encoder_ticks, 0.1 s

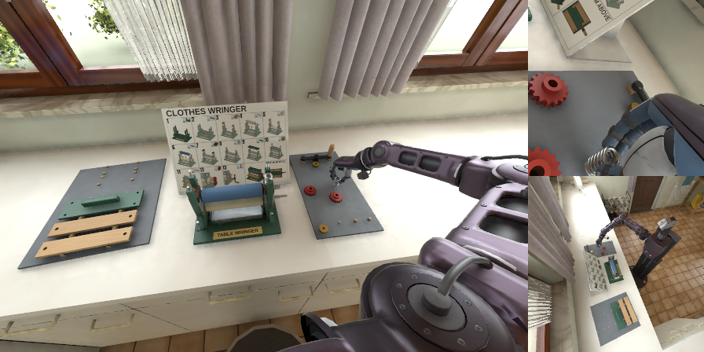R joints 69 91 -94 85 112 -31 -31, 417 -502 51, 0 0 -100, 98 18 0, 13, tips 13 26 104, 20 51 105, 5 52 105, -8 34 49, -18 34 44. Torso joints 772. Base. Head -28 46. Camera 122 -42 560, 61 -32 -72, -47 -88 0
2835,3084,976,3014,3326,1699,1698,13,13,26,104,20,51,105,5,52,105,-8,34,49,-18,34,44,772,0,0,2048,1730,2572

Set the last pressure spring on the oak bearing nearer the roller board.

2865,3112,1031,3072,3249,1624,1780,0,14,46,97,18,41,101,5,42,100,-8,34,48,-18,34,44,772,0,0,2048,1730,2572
